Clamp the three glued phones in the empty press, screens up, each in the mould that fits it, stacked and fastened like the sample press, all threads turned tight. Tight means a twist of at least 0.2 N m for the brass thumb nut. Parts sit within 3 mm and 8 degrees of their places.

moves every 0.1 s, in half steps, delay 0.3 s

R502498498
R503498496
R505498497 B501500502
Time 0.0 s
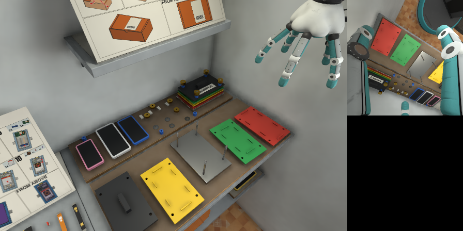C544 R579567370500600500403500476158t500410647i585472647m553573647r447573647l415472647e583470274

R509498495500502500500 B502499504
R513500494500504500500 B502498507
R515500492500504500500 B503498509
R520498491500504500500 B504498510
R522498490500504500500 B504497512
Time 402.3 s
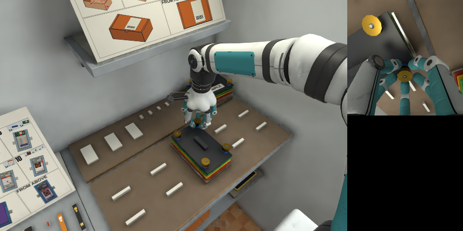C544 R522633383500600500564500577031t500476646i522493647m514519647r486519646l478493646e570537299

R503498499500396500500
R503498499500398500500
R501498498500398500500
R501498498500396500500
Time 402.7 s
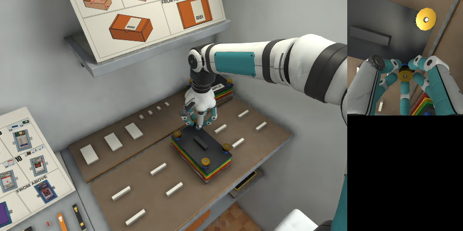C544 R522633383500600500491500600031t500476646i522493647m514519647r486519646l478493646e570537299

R503498499500396500500
R503498499500396500500
R503498499500396500500
R501498498500396500500
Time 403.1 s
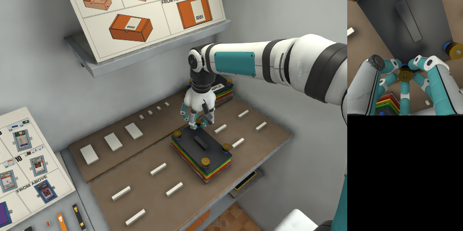C544 R522633383500600500418500557031t500476646i522493647m514519647r486519646l478493646e570537299

R503498499500398500500
R503500499500398500500
R503500499500396500500
R501498498500396500500
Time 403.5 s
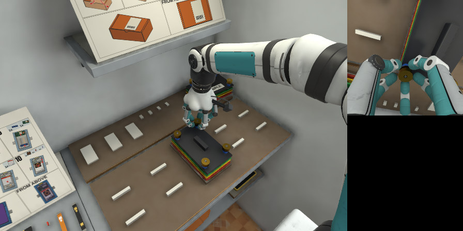C544 R522633383500600500400500493031t500476646i522493647m514519647r486519646l478493646e570537299

R501498498500396500500
R503498499500396500500
R503498499500398500500t500502500i498501500m499498500r501499500l501500500
R504498498500398500500t500505500i495502500m497496500r502497500l504501500
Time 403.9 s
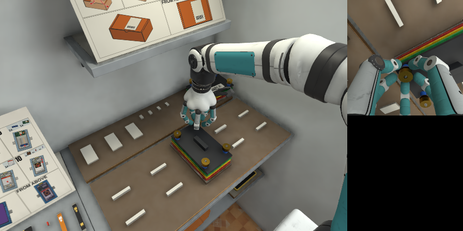C544 R522633383500600500434500425031t500476646i522493647m514519647r486519646l478493646e570537299

R504498498500404500500m497496500
R503498499500440500500t500505500i495502500m497496500r503497500l504501500
R501498498500478500500t500505500i495502500m497495500r503497500l504501500
Rt500499500i495502500m499499500r500501500l504502500
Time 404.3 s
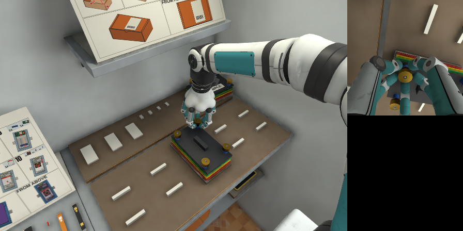C544 R523633383500600500513500401025t500480646i519494647m512516647r487517646l480494646e570537299

Rt500504497i494502496m496494496r503496497l505502497
R503500499t500511493i485505490m490486490r509488491l514505491
R503500499502504501500t500517490i477507484m486480484r514481486l522507485
R501498498502536501500t500517490i476508483m485479483r515480485l523508484
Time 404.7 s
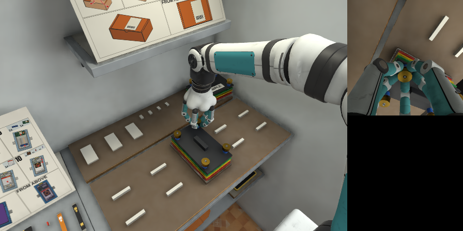C544 R523632383500600500523500403023t500481647i517495648m511515648r488517647l482494647e569537299

R501496498500576500500i477508484r514480486l523507485
R500496500500598500500m486480484r512480486
R500496500500602500500
R502496501502602501500i478509484r511480486
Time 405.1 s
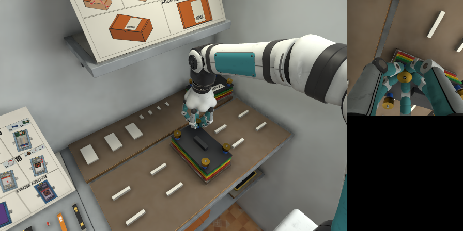C544 R523633383500600500495500400019t500483645i515494646m510514646r490516645l483495646e570537299

R502496501502604501500
R502496501502604501500
R502496501500604500500
R502496501500604500500i478510485r510479487l523506485
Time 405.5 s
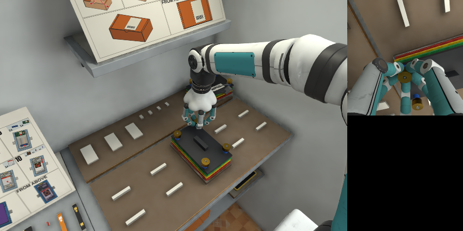C544 R523633383500600500427500432019t500483645i515494646m510514646r490516645l483495646e570537299

R502496501502604501500
R503496502502604501500
R503498502500604500500
R503498502500604500500
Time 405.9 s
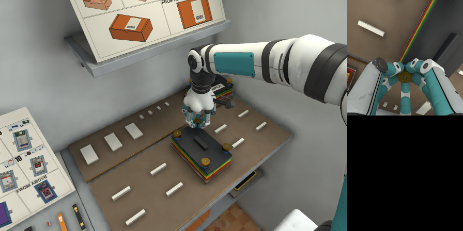C544 R522633383500600500400500503019t500483645i515495646m509514646r489515645l483494646e570537299

R503496502502602501500
R503498502502602501500
R503498502500604500500
R505496503500604500500
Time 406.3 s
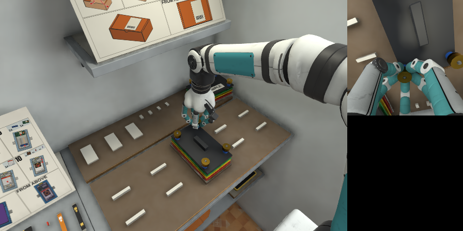C544 R522633383500600500425500566019t500483645i515495646m509514646r489515645l483494646e569537299

R506498501500604500500
R504498500502604501500
R504498500502604501500
R504498500500604500500
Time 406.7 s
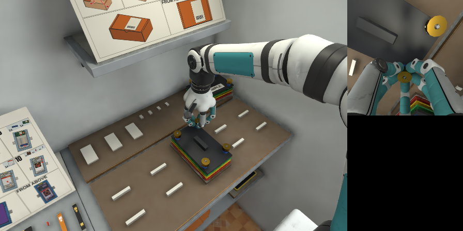C544 R522633383500600500502500600019t500483646i515495646m509514646r489515645l483494646e569537300

R506498499500604500500m487479485r510479486l523508485
R506498499500604500500
R506498499500604500500
R506498499500604500500
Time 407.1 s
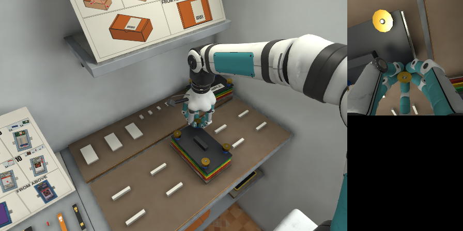C544 R522633383500600500565500576019t500483646i515495646m509514646r489515646l483494646e569537300

R504498498500602500500
R504498498500602500500
R504498498500604500500t500509496i488506493m493489493r506489494l512504493
R504498498500604500500t500499500i499500500m500499500r500499500l501500500
